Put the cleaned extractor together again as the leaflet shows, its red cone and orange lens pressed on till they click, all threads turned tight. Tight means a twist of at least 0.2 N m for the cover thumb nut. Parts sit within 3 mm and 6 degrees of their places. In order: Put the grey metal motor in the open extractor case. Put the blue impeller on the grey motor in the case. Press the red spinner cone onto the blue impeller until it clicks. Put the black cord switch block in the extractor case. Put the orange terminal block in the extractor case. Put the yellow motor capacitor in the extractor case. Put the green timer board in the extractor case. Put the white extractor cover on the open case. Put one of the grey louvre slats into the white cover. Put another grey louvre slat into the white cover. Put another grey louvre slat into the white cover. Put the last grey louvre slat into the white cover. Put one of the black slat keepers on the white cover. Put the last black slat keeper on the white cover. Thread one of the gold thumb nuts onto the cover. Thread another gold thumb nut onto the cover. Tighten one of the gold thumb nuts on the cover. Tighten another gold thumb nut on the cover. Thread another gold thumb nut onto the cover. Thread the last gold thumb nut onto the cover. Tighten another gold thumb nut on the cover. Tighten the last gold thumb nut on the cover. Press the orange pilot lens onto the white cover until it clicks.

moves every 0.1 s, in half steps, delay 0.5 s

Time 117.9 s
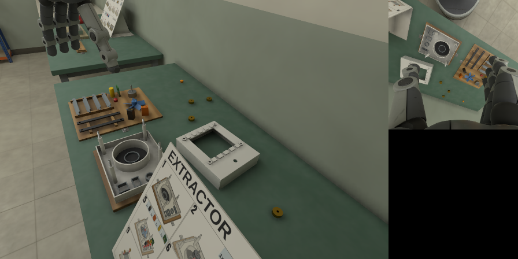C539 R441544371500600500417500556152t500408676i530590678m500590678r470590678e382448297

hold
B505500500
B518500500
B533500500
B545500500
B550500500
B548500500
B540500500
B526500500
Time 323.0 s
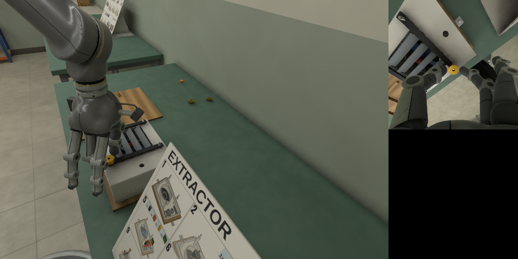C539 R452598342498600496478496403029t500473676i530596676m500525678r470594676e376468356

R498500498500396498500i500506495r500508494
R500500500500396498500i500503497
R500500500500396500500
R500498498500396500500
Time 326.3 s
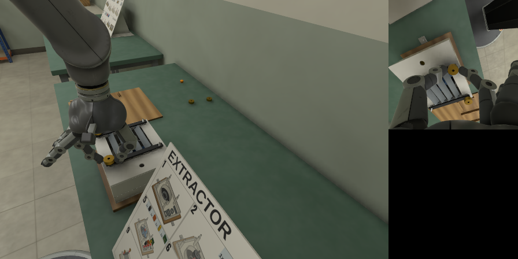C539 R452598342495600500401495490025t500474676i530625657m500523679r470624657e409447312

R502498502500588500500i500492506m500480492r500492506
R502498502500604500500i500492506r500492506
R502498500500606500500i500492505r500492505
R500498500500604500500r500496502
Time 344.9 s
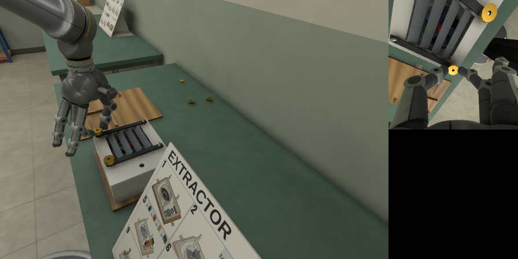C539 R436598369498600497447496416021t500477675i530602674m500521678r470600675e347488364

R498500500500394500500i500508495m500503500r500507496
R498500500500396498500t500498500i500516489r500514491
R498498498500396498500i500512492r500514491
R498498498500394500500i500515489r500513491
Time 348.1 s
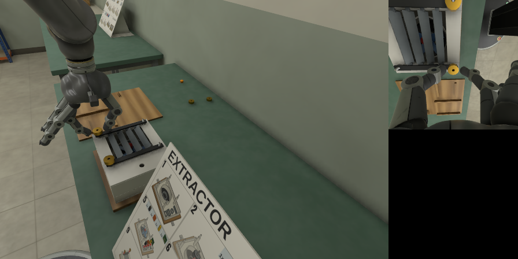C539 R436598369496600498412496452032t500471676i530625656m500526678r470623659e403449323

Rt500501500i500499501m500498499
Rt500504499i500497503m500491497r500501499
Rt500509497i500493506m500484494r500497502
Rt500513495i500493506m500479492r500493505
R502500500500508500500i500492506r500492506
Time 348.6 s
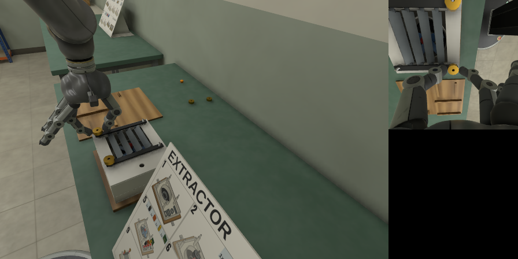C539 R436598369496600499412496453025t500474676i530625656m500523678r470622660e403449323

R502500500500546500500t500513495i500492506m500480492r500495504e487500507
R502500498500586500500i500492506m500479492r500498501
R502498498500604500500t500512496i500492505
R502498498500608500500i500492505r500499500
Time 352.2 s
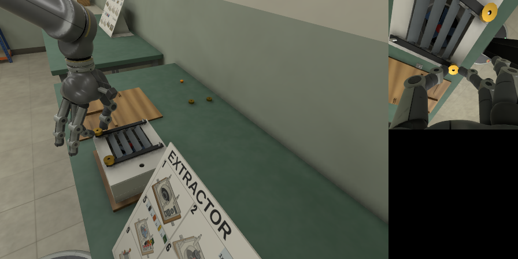C539 R436598369498600496446496416021t500477675i530595676m500521678r470595676e347489364

R500500498500396500500t500495500m500503499
R500500498500394500500
R498500500500394500500i500502499m500503500r500502499
R498498500500394500500i500515492r500516492
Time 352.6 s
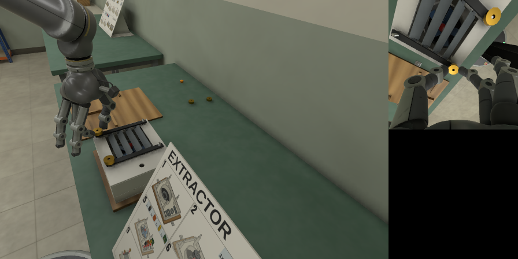C539 R436597369499600496458496409022t500477675i530595676m500523679r470595676e347487363

R498498498500394500500t500499500i500522487r500520488
R498500498500396498500t500499500i500522486r500521486
R500500498500396498500i500514490r500512491e547456456
R500498500500396500500i500509492r500511491
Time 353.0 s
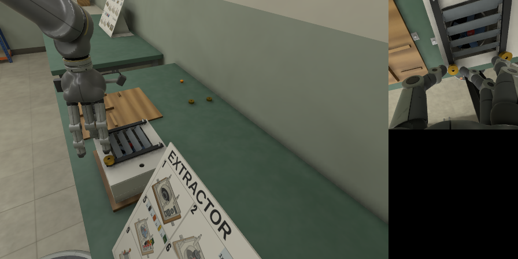C539 R436598369501600497535496407029t500473676i530595676m500525678r470595676e354474356

R500500500500396500500i500506495r500507494
R500500498500394500500r500505496
R500498498500394500500r500505496
R500498500500396500500r500505496
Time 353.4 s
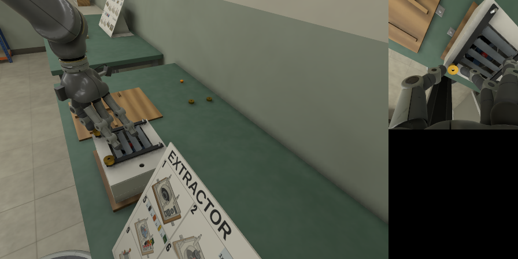C539 R436598369504600499592496461032t500472676i530617664m500527678r470612667e365461345

R500500500500396500500r500505496e537488476
R500500498500396500500r500503497
R500500498500396500500
R502498498500396500500
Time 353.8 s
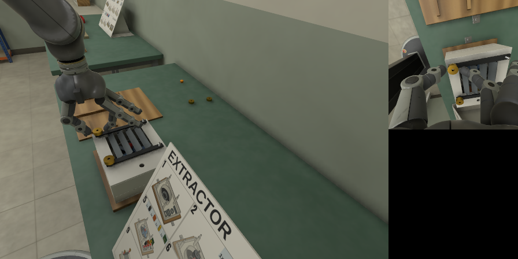C539 R436598369504600502591496541032t500471676i530625657m500527678r470618663e377453336

R504500500500396500500
R502500502500396500500
R500500500500396500500e521498494
R500500498500396500500
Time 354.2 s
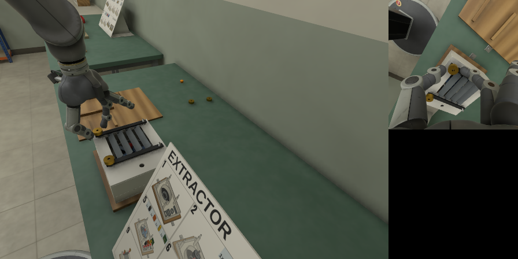C539 R435597369501600505533495594032t500471676i530624657m500527678r470624658e387450329

R500500500500394500500
R502500502500394500500
R502500500500396500500
R500500500500396500500e512502497
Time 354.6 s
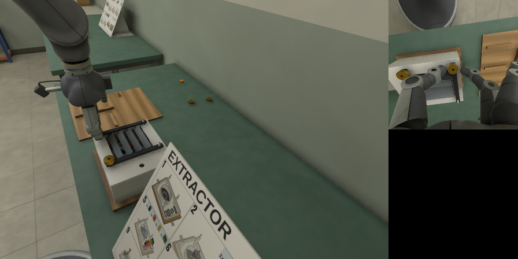C539 R436597369498600504455495589032t500471676i530624657m500527678r470625657e394449326

R498502502500394500500
R498502502500402500500
R502502500500440500500
hold
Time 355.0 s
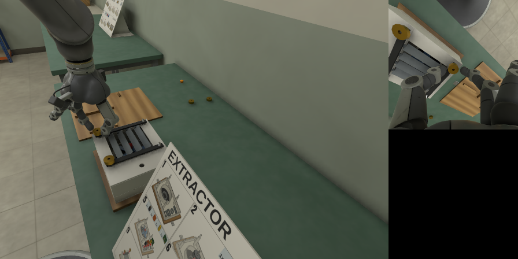C539 R436597369496600501404496528032t500471676i530624657m500527678r470625657e399449324

hold
hold
Rt500504500m500496500
hold
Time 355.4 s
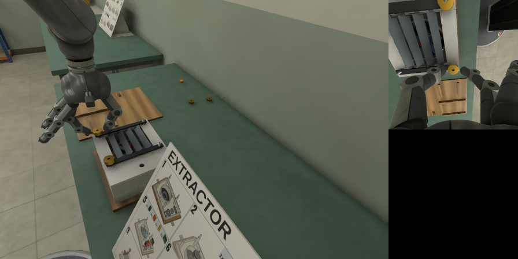C539 R436598369496600498410496456032t500471676i530624657m500527678r470625657e402449324

Rt500504500m500496500
Rt500504500m500496500
Rt500501500m500500501
R500500500t500504499i500499501m500493498r500498502
Rt500508497i500495504m500485494r500493506
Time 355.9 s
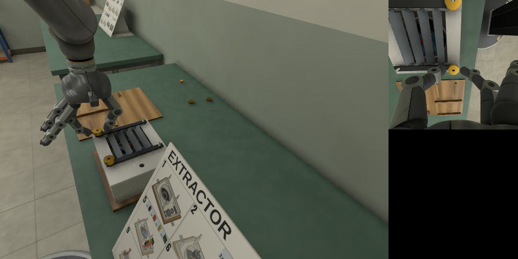C539 R436598369496600498412496453031t500472676i530624657m500526678r470625657e402450324

Rt500512496i500491507m500479492
R500500500500524500500t500512496i500492507m500481493r500492506
R500498500500568500500t500513496i500492506m500481493r500492506
R500498500500596500500i500492506m500481493r500492506e483498506
R500500500500606500500i500492505r500492505
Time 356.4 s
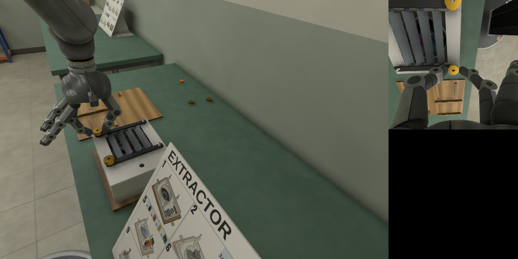C539 R436598369496600498412496453025t500476676i530624657m500523678r470625657e402450324

R500500500500608500500t500512496i500492505r500492505
R500500500500608500500i500492505r500492505
R500500500500606500500i500492505r500492505e477500506
R500498500500606500500r500492505
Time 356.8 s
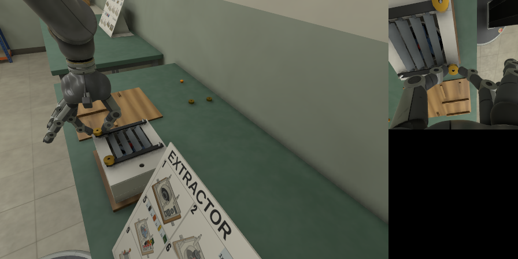C539 R436598369496600499403496476021t500477675i530615665m500521677r470616664e402449324

R500498500500606500500
R500500500502606500500e473500511
R500500500500606500500
R500500500500608500500
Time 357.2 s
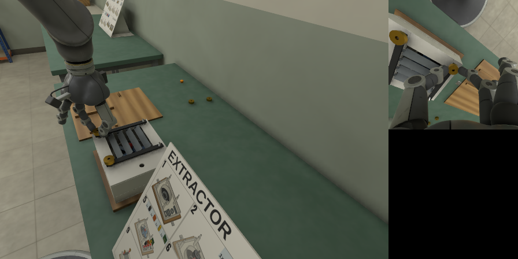C539 R436598369496600502416496555021t500477675i530606671m500521677r470606670e398449325

R500500500500608500500
R500500500500606500500e460510520
R500500500500606500500
R500500500500606500500
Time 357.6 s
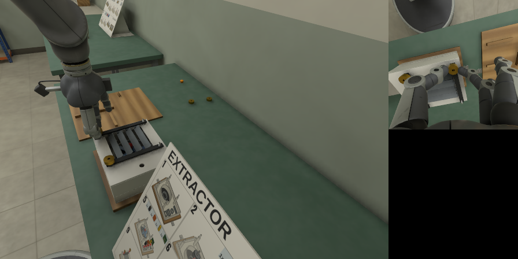C539 R436598369499600505482495598021t500477675i530600675m500521677r470599675e392449327

R502500500500606500500e448522537
R502500500500608500500
R500500500500608500500
R500500500500606500500e441540546
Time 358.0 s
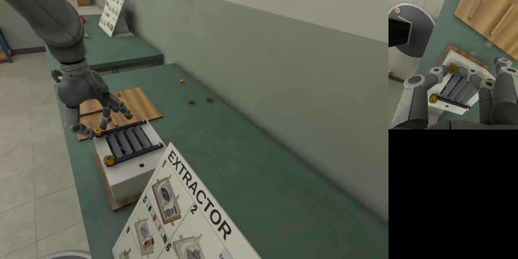C539 R436598369503600504560495579021t500477675i530600675m500521677r470598675e385451331

R502500500500606500500
R502500500500606500500
R500500500500606500500
R500500500500606500500
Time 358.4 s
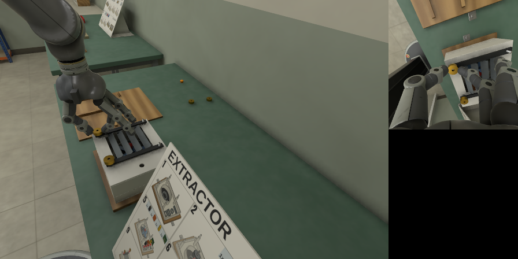C539 R436598369504600501599496510021t500477676i530600675m500521677r470598675e374455338

R500500500500606500500e455566548
R502500500500606500500
R502500500500606500500
R502500500500606502500m500483494
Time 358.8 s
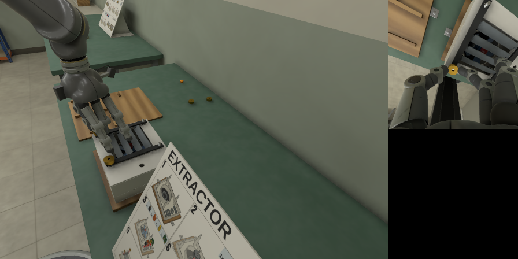C539 R436598369503600498575496434021t500477676i530600675m500521677r470598675e361465349

R502500500500582502500
R500500500500538500500
hold
Rt500510496
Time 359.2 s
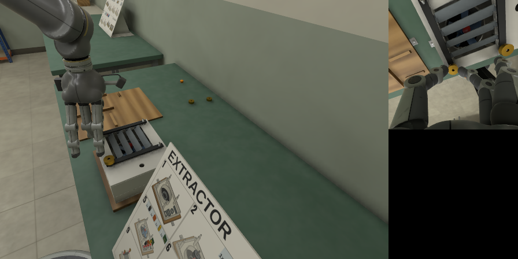C539 R436598369501600496502496400021t500477676i530600675m500521677r470598675e351479359

Rm500483494
R500498500500496500500t500505498m500491497
R500498500500488500500t500501500m500499500
R500498500500462500500t500499500m500501500
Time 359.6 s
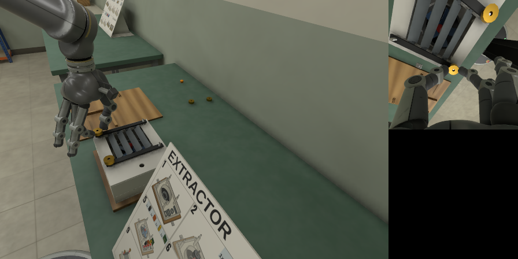C539 R436598369498600497447496415021t500478675i530600675m500522678r470598675e347489364

R500498500500426500500t500497500m500503500
R500498498500402500500t500496500m500503500
R500500498500396500500t500496500m500503500
R500500500500396500500
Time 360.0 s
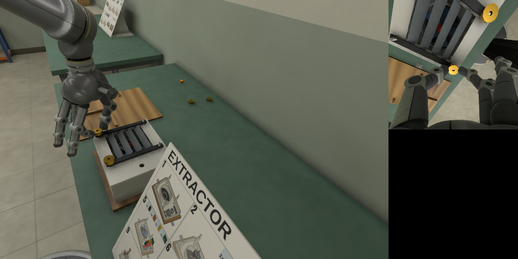C539 R436598369498600497448496415021t500477675i530600675m500522678r470598675e347489364

R500498500500396498500t500498500i500510494r500511494
R500498498500396498500i500517489r500518488
R498498498500394500500t500499500i500518488r500519488
R498500498500394500500t500499500i500515489r500515489
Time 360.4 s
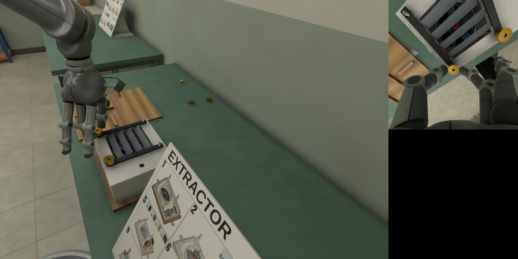C539 R436598369500600496496496400027t500475676i530600675m500525678r470598675e351480359

R500500500500396500500i500509493r500511492e551458455
R500498500500396500500i500506495
R500498498500396500500r500503497
R500500498500396500500i500502498
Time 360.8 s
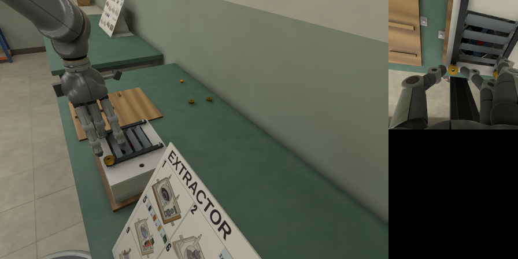C539 R436598369503600497569496428031t500472676i530608670m500527678r470607671e360466350

R500500498500396500500r500503497e545478468
R500500500500394500500i500502498r500504496
R500500500500394500500
R502498498500396500500
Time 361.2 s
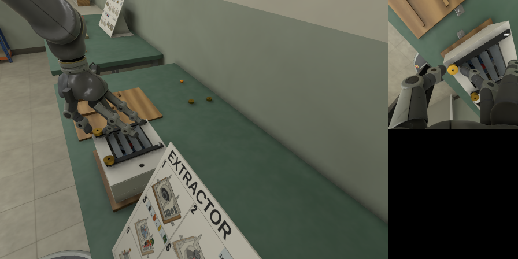C539 R436598369504600500599496491032t500471676i530622660m500527678r470622659e372456339

R502498498500396500500r500503497
R502500500500396500500e527496487
R502500500500396500500i500503497
R500500500500394500500r500503497
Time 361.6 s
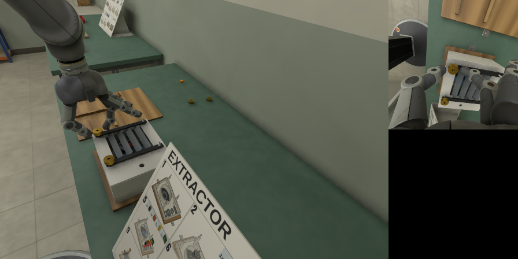C539 R435598369503600503568496573032t500471676i530622660m500527678r470621660e383451332

R502500498500396500500
R502500500500396500500
R500500502500394500500r500503497e516500498
R500500502500394500500
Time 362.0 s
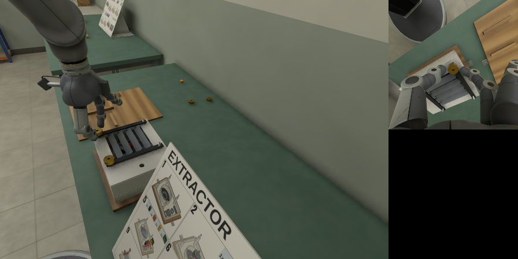C539 R436598369500600505494495600032t500471676i530622659m500527678r470621661e391449327

R500500500500396500500r500503497
R500502500500396500500r500503497
R500502500500394500500r500503497
R500502500500418500500r500503497
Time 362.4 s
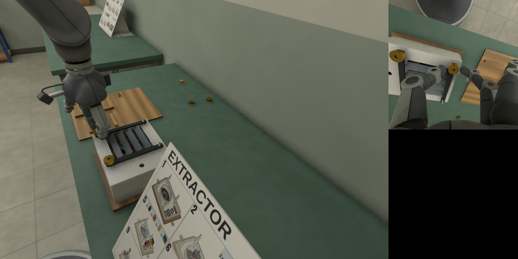C539 R436598369497600503423496564032t500471676i530622659m500527678r470619662e397449325

R500502500500464500500r500504496
hold
R500500502500500500500r500506495
hold
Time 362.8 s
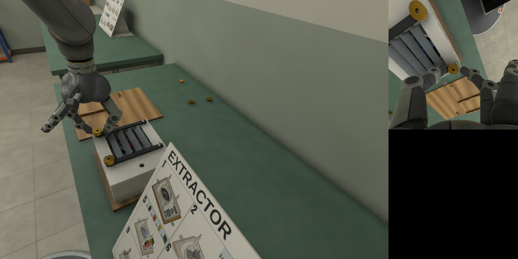C539 R436598369496600500400496498032t500471676i530622659m500527678r470618663e401449324

hold
Rt500505500i500503498m500494500r500508493
hold
Rt500505500m500494500
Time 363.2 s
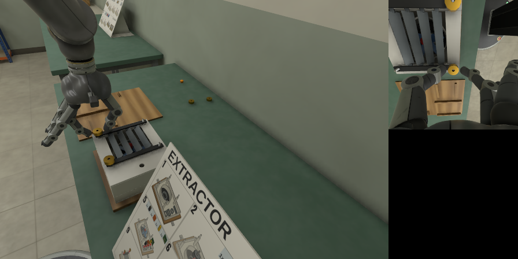C539 R436598369496600498412496453032t500471676i530622659m500527678r470615665e403450324

Rt500505500m500499499
Rt500503499i500500501m500493497r500502498
Rt500507497i500494505m500485494r500498501
Rt500511496i500493506m500478492r500494505
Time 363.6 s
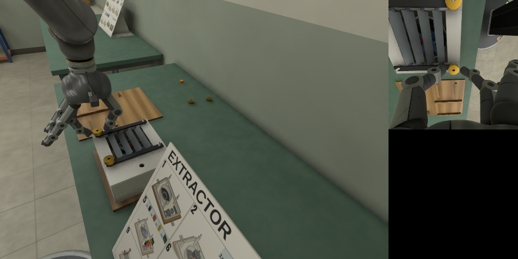C539 R436598369496600498412496453032t500471676i530622659m500527678r470618663e403450324

Rt500511496i500490508r500492506
R500498500500524500500t500512496i500493505m500479492r500493505e490498503
R502498498500568500500i500495503r500495503
R502500498500600500500i500498501r500499501
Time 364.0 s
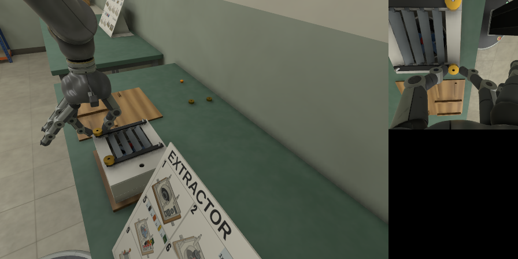C539 R436598369496600498412496453024t500476676i530625657m500523678r470623659e403450324

R502498498500608500500i500501499
R500498498500608500500
R500500498500606500500e477498506
R500500498500606500500t500511496i500505497m500481493r500500499
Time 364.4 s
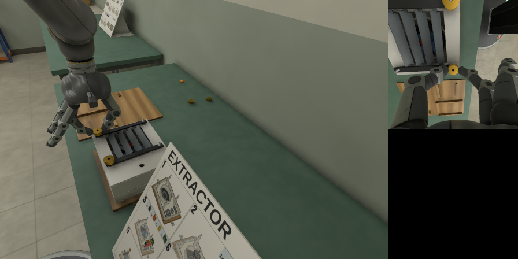C539 R436598369496600498409496459021t500477675i530611668m500521678r470610669e402450324

R500498498500606500500
R500498498500608500500
R500500500500608500500e471502513
R500500500500606500500
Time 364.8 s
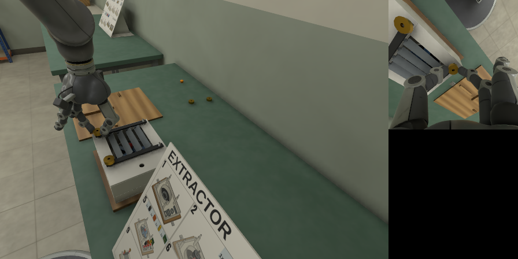C539 R436598369496600502407496536021t500477675i530603673m500521678r470608671e399449325

R500498500500606500500
R500498500502606500500e464506518
R498500500502606500500
R498500502500606500500t500510496m500482493
